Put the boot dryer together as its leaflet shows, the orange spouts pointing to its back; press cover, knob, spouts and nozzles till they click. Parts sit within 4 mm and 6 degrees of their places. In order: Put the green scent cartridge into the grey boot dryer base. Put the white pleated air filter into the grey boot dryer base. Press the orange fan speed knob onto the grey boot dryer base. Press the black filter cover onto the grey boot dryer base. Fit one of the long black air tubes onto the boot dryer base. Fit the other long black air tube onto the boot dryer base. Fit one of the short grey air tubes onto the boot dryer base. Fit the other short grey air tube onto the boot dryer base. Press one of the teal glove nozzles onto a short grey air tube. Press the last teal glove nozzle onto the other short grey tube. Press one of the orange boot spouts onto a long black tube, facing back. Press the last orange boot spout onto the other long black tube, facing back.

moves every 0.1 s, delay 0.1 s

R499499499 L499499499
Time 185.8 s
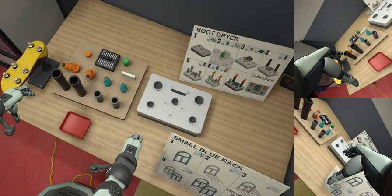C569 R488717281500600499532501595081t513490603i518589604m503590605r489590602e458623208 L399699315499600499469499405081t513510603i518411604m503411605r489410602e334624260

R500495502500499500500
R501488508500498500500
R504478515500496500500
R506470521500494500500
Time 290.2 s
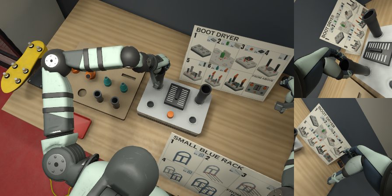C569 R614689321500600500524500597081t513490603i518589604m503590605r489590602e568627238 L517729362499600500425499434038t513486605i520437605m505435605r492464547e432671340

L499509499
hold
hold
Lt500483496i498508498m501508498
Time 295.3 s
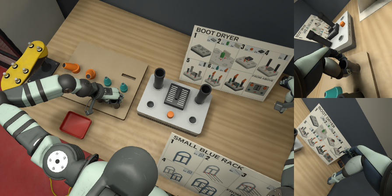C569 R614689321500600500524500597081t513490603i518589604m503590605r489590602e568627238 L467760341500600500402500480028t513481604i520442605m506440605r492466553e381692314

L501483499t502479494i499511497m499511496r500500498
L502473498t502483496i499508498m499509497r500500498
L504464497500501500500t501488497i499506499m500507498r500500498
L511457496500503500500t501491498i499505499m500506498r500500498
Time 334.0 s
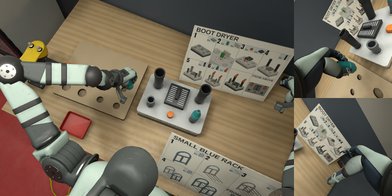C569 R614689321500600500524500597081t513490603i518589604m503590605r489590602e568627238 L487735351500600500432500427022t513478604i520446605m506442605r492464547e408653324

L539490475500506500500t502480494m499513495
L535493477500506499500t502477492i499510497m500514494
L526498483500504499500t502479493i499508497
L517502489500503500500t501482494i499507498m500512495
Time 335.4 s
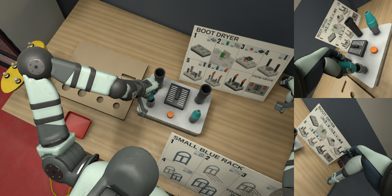C569 R614689321500600500524500597081t513490603i518589604m503590605r489590602e568627238 L506732339500600500425500434022t513478604i519446605m505442605r492464547e430644325

hold
hold
L501502499
L502505498499500500500
L503506498
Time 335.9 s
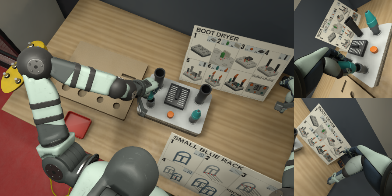C569 R614689321500600500524500597081t513490603i518589604m503590605r489590602e568627238 L506732339500600500425500434022t513478604i519446605m505442605r492464547e430644325

L503506498499500501500
L502505499
L500505499
L499505499t501481494m500513494
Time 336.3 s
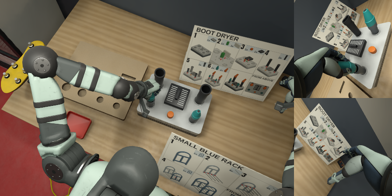C569 R614689321500600500524500597081t513490603i518589604m503590605r489590602e568627238 L507735339499600499425499434022t513478604i519446605m505442605r492464547e433645326

L499507499
L499511499
L499514499
L498512499t501477492i499509497m500515494
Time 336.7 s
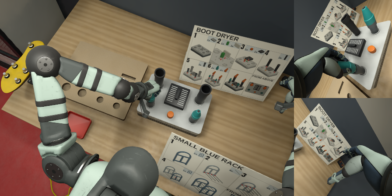C569 R614689321500600500524500597081t513490603i518589604m503590605r489590602e568627238 L508738339500600499425499434022t512478604i519446605m505441605r492464547e434647328

Lt502473490i499511497m500517493
Lt503469487i498513495m500519491
hold
L497506500t502471488i498512496
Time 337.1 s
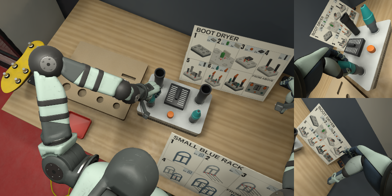C569 R614689321500600500524500597081t513490603i518589604m503590605r489590602e568627238 L508740338500600499425500434021t513478604i520447605m505441605r492464547e435647329

L496510499m499519492
L496514499t502472489i498511496m498518492
L496516499t502473490
L495517498t504473490i498511496m498515495
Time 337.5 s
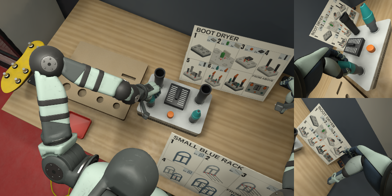C569 R614689321500600500524500597081t513490603i518589604m503590605r489590602e568627238 L508741338501600500425500434021t512478604i520447605m506441604r492464547e435648329

hold
Lt505471488i499511496m500516495
hold
hold
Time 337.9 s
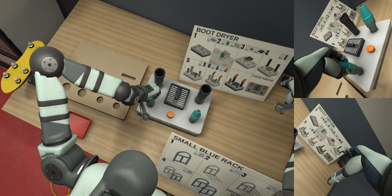C569 R614689320500600500524500597081t513490603i518589604m503590605r489590602e569627239 L508741338501600500425501434021t511479604i519448604m505442604r492464547e435649329

Lt505469488i498512496
Lt505469487
Lm499517495
Lm499516495
Lt503476492i499509497m500512497
L495511500t501492498i500503499m500504499
L495506501t500501500i500499500m501500500
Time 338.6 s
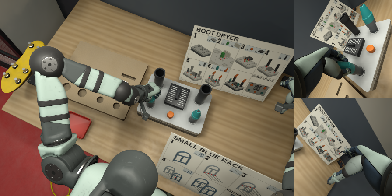C569 R614689320500600500524500597081t513490603i518589604m503590605r489590602e569627238 L508741338501600501425501434021t511479603i520448604m505441604r492464547e435649329

L497502501
L497498500t500501500i500499500m500499500
Li500498500m500498500
L498497499t500502500i500496500m499496500
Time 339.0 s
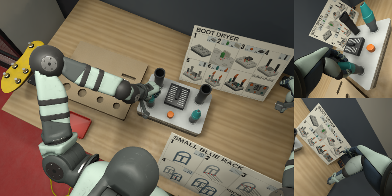C569 R614690321500600500524500597081t513490603i518589604m503590605r489590602e568627238 L507740339499600499425499434025t511481604i520447604m506441604r492464547e435648329

L499491499t500507500i500489501m500492501r500501502
L499483499t501510501i500486501m500489502r500502505
L499474499t501511501i500485501m500488502r500502506e489490492
L498468499500499500500t501511500i500487500m500488500r500501505
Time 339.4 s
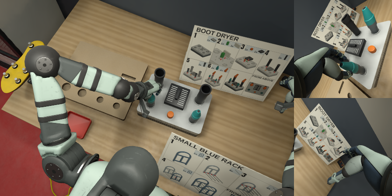C569 R614689321500600500524500597081t513490603i518589604m503590605r489590602e568627238 L507736339499600499425499434042t512488604i520435605m506431605r492466550e433646327

L494470501500495499500t501511500i500488500m500488500r500500504
L489477504500490500500t501511500i500489500m500488500
L485485507500486500500t500511500i500489500m500488500
L482491509500483500500t500511499i500491499
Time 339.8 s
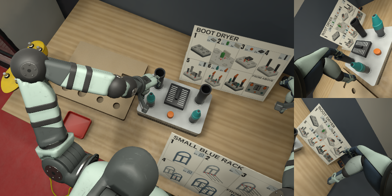C569 R614689321500600500524500597081t513490603i518589604m503590605r489590602e568627238 L504724340500600499432499427071t513501604i520420606m506417606r492466555e428640321

L480496510500482500500t500507499i500494499
L480499510500481500500i500496499
L480501510500481500500
L481502509500482500500
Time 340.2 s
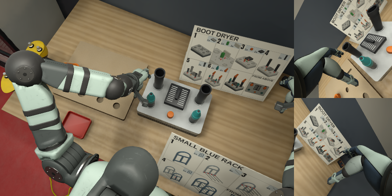C569 R614689321500600500524500597081t513490603i518589604m503590605r489590602e568627238 L496723345501600499454499411081t513510603i520411604m506411605r492466555e427637318

L481503509500482500500
L481504509500481500500
L480504510500481500500
L480505510500482500500e507502503
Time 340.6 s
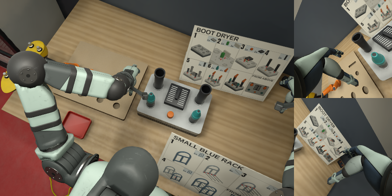C569 R614689321500600500524500597081t513490603i518589604m503590605r489590602e568627238 L488724349501600499480499402081t513510603i520411604m506411605r492466555e430635317

L480506510500482500500e507503505
L481506510500482500500e509503505
L481506510500481500500e509503504
L480507509500481501500e509504505
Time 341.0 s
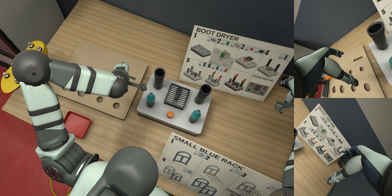C569 R614689321500600500524500597081t513490603i518589604m503590605r489590602e568627238 L480727354501600499507499400081t513510603i520411604m506411605r492466555e432636318

L480507509500482501500
L481507509500482500500
L481508510501481500500
L480508510500482500500e511503504
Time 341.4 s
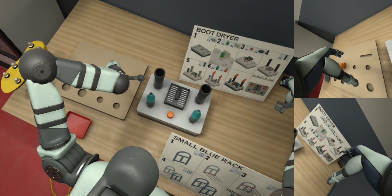C569 R614689321500600500524500597081t513490603i518589604m503590605r489590602e568627238 L472730358501600499534499406081t513510603i520411604m506411605r492466555e435637320

L480508510500482500500e512500501
L481508509500482500500
L481508509500481500500
L480509510500481500500e510506506
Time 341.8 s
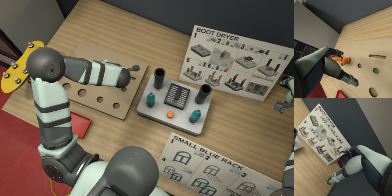C569 R614689321500600500524500597081t513490603i518589604m503590605r489590602e568627238 L464734363501600500559499419081t513510603i520411604m506411605r492466555e439638321

L480509510500482500500e513504504
L481509510500482500500
L481509509500482500500
L480510509500481500500
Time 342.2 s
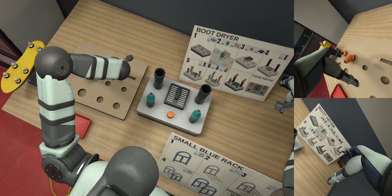C569 R614689321500600500524500597081t513490603i518589604m503590605r489590602e568627238 L456738368501600500579499438081t513510603i520411604m506411605r492466555e442640323

L480510510500481500500
L480510510500482500500
L480511509500482500500e507514510
L480511509500482500500e510513508
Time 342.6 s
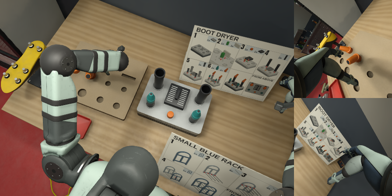C569 R614689321500600500524500597081t513490603i518589604m503590605r489590602e568627238 L448742372501600500592499462081t513510603i520411604m506411605r492466555e443646328

L481511510500482500500
L481511510500482500500
L481512509500482500500
L483512508500484500500
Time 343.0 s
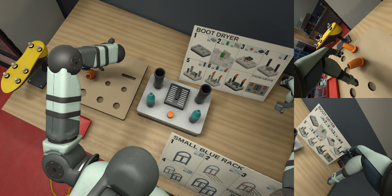C569 R614689321500600500524500597081t513490603i518589604m503590605r489590602e568627238 L440747377501600500599499488081t513510603i520411604m506411605r492466555e445652332

L486511506500487501500
L491509504500492501500
L496505501500496500500
hold
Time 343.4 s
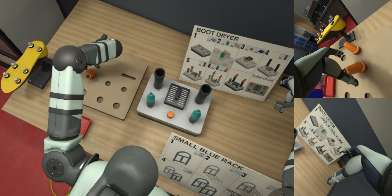C569 R614689321500600500524500597081t513490603i518589604m503590605r489590602e568627238 L435752380500600500600500504081t513510603i520411604m506411605r492466555e446659335

hold
hold
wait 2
Li499500500r500501505
Li498500500m499500500r499500521
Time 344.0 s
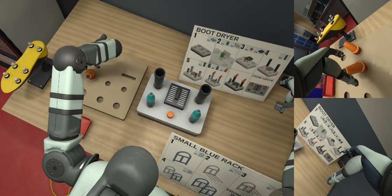C569 R614689321500600500524500597081t513490603i518589604m503590605r489590602e568627238 L435752380500600500600500505081t513510603i520411604m506411605r492466555e446659336

Li498500500m498500500r498478543
Li498500500r498454543
Lr499445526
hold
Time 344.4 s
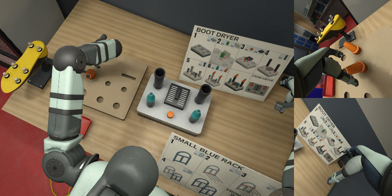C569 R614689321500600500524500597081t513490603i518589604m503590605r489590602e568627238 L435752380500600500600500505081t513510603i518411604m504411605r490439602e446659336

Lr500482498
Lr500494498
L499503500t500497501i500503501m500504500r500502499
L499509501t500494501i500507501m500507500r500506500
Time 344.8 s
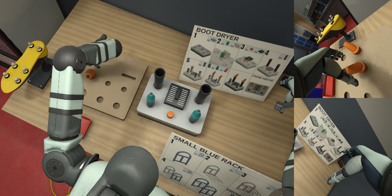C569 R614689321500600500524500597081t513490603i518589604m503590605r489590602e568627238 L435752380500600500600500505081t513510603i518411604m504411605r490411602e446659336

L499515502t500491501i500510501m500510500r500510500
L499520503t500489500i500511500m500511500r500511500
L499522502t500489500i500510500m500511500r500511500
L499523501t500489500i500510500m500511500r500511500
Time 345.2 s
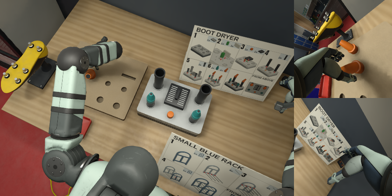C569 R614689321500600500524500597081t513490603i518589604m503590605r489590602e568627238 L435759381500600500600500505064t513499605i517423605m504422605r490422602e447664338

L499520500501499500500t500489500i500511500m500511500r500511500
L499517499t500489500i500511500m500512500r500511500
L500512499t500489500i500511500m500512500r500511500
Lt500490500i500505500m500505500r500505500
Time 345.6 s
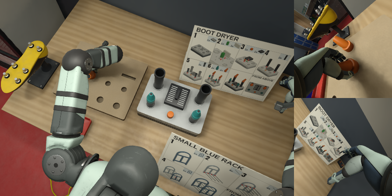C569 R614689321500600500524500597081t513490603i518589604m503590605r489590602e568627238 L435768381500600500600500506038t513487605i517436605m504436605r490436602e448671340

Lt500497500i500505500m500505500r500505500
Lt500495499i500505499m500503499r500504500
Lt502479494i500513497m500508498r500505500
Lt503465486i500520493m500512496r500505498
L500500499t503465485i499521493m500512495r500506498
Li499522493m500515495
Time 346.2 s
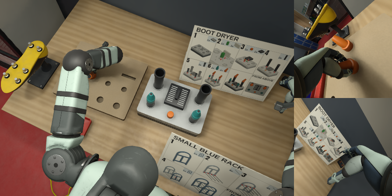C569 R614689321500600500524500597081t513490603i518589604m503590605r489590602e568627238 L435768381500600500600500506030t514482604i518440605m504439606r490442603e448672340

Lt501471489i499519494m500513496r500504499
L500496499t502472490m501512497
L500488499t501476493i500516496m501510497
L501479500500502500500t500482496i500513497m501508498r501503499
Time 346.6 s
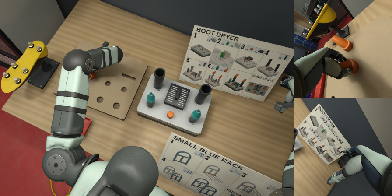C569 R614689321500600500524500597081t513490603i518589604m503590605r489590602e568627238 L435768381500600500600500506029t514481604i517440605m503439606r489442602e448671340

L504472503500505499500t499490498i500508498m500506498r501502500
L510469507500509499500t499492498i500506498r500501500
L515468511500514499500i500503499m500505498
L519469513501517499500t499491498
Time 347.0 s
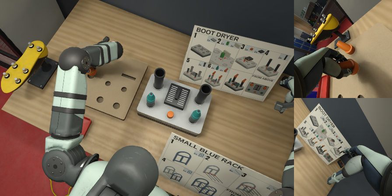C569 R614689321500600500524500597081t513490603i518589604m503590605r489590602e568627238 L437757383501600500600499499029t514482605i518443605m503439606r490442602e448664337

L521471512501518499500t499486497i500504500m501506499r500502499
L521473510501519500500t500480495i500508498m501507498r501503499
L521474509501519499500t500479495m500508498
L522475508500519499500t500480495i499509498m500509497
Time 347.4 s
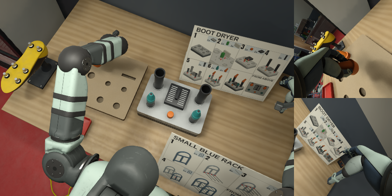C569 R614689321500600500524500597081t513490603i518589604m503590605r489590602e568627238 L446745389502600501596498472028t514482604i518443605m503439606r489442602e451655333

L521476506500519499500t500482495i499507498
L522477505501519499500t500483496
L522478504501519499500t500485497i500506499m501508498r500502499
L522479503500519499500t500486497i500505499
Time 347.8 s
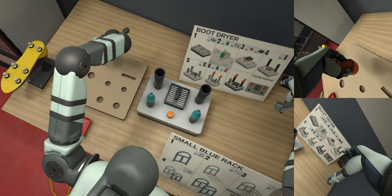C569 R614689321500600500524500597081t513490603i518589604m503590605r489590602e568627238 L455735392503600500585497447028t514482604i517443605m503439606r490442602e452648328

L522480502500518499500m501507498
L522481501500518499500t500487497i500504499r500501500
L522481500501519499500t500488497
L522481499501519499500i500503499
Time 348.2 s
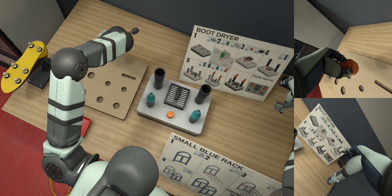C569 R614689321500600500524500597081t513490603i518589604m503590605r489590602e568627238 L465727393504600499567496426028t514482605i518443605m503439606r490442602e452642323

L522483498500519499500t500489497m500506498
L523483498500519499500t500488497
L523484497500519499500t500486497i499505499m500507498r500502499
L523485496500519499500t500484497i499506499m500508498
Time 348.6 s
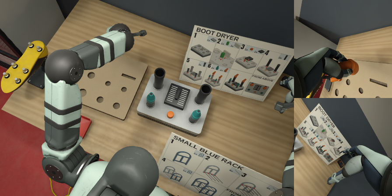C569 R614689321500600500524500597081t513490603i518589604m503590605r489590602e568627238 L475720393505600498543496410028t514482604i518443605m503439606r489442602e450637319

L522485495500519499500t500483496
L522485494500518499500t500484496m501508497
L523486493500518499500t500485496
L523487493500519499500t500487497i500505499
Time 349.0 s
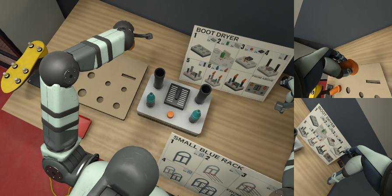C569 R614689321500600500524500597081t513490603i518589604m503590605r489590602e568627238 L485713391505600496516495401028t514481604i517443605m503439606r489442602e448634316

L523488492500519499500
L523488492500519499500
L523489491500519499500t500488497i500504499m500507498r500501500
L523489490500519499500
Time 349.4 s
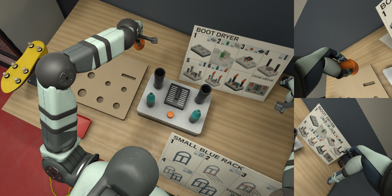C569 R614689321500600500524500597081t513490603i518589604m503590605r489590602e568627238 L496709388505600494488495401028t514482604i518443605m503439606r489442602e447633314

L523490490500518499500
L524490489500519499500
L524492488500519500500t500487497
L523492487500519499500
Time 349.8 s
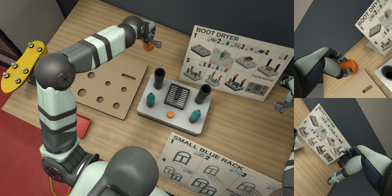C569 R614689321500600500524500597081t513490603i518589604m503590605r489590602e568627238 L506704384504600493461495408028t514482604i518443605m503439606r489442602e447633314

L523493487500519499500t500486497i499505499m501508498r501502500
L523494486500519499500
L523495486500518499500
L523496485500518499500i500505499
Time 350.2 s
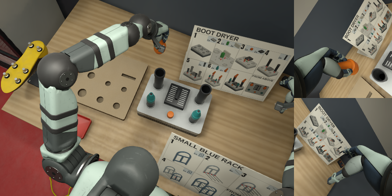C569 R614689321500600500524500597081t513490603i518589604m503590605r489590602e568627238 L516702378503600492437495423028t514482604i517443605m503439606r490442602e449633314

L523496484500519499500
L523497484500519499500
L523498484500519499500t500487497i500504499
L523499483500519499500t500488497
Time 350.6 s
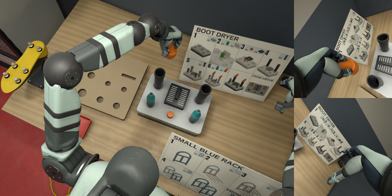C569 R614689321500600500524500597081t513490603i518589604m503590605r489590602e568627238 L527700372501600491418496443028t514482604i518443605m503439606r490442602e451635316

L523500483499518499500
L523500482499518499500
L523502482500519500500t500487497
L523503481500519499500
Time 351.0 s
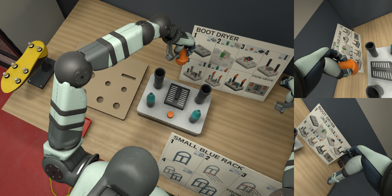C569 R614689321500600500524500597081t513490603i518589604m503590605r489590602e568627238 L537701365500599490405496468028t514482604i518443605m503439606r490442602e457638318

L522505481500519499500t500486497m500508497r500502499
L522506481499518499500i499505499
L522508480499518499500
L522510480499519499500
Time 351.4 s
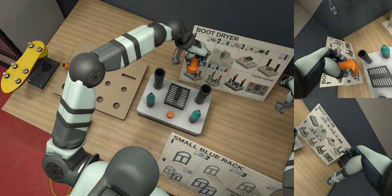C569 R614689321500600500524500597081t513490603i518589604m503590605r489590602e568627238 L547703357498599490400497495028t514482604i518443605m503439606r490442602e464644321

L521512480499519499500
L521514480499518499500
L519516481499517498500
L515516485499514498500
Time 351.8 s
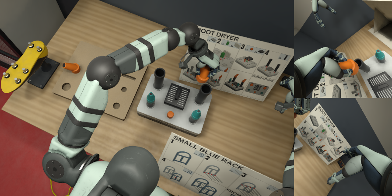C569 R614690321500600500524500597081t513490603i518589604m503590605r489590602e568627238 L557708348496599489403498523028t514482604i517443605m503440606r490442602e473652323

L510515489500510499500
L505510493500506500500
hold
hold
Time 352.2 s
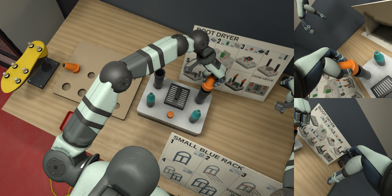C569 R614690321500600500524500597081t513490603i518589604m503590605r489590602e568627238 L563714344495599489408500538028t514482604i517443605m503440606r490442602e480660323

hold
hold
L498500499
hold
L497499499
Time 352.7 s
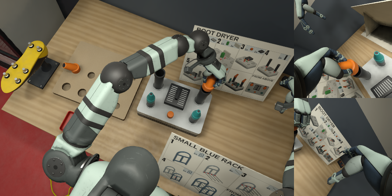C569 R614689321500600500524500597081t513490603i518589604m503590605r489590602e568627238 L563714343495599489408500539028t514482604i517443605m503440606r490442602e480660323

hold
hold
hold
L499502500
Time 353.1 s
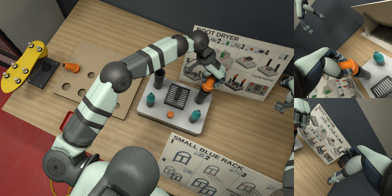C569 R614689321500600500524500597081t513490603i518589604m503590605r489590602e568627238 L563714343495599489408500539028t514482604i517443605m503440606r490442602e480660323

L499504501499500499500
L498505502498499499500
L498505502
L498505501
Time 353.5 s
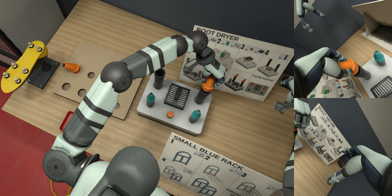C569 R614690321500600500524500597081t513490603i518589604m503590605r489590602e568627238 L563716344496599487408501538028t514482604i517443605m503440606r490442602e480661324

L498504500i500504499m501508497r500501500
L498505499
L498507498
L498511499
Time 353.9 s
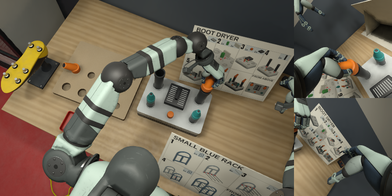C569 R614690321500600500524500597081t513490603i518589604m503590605r489590602e568627238 L563719345496599487407501538028t514482604i517443605m503439606r489442602e480663325

L498513499
L498509499
L498503499
Lt501483496i500506499m501509497
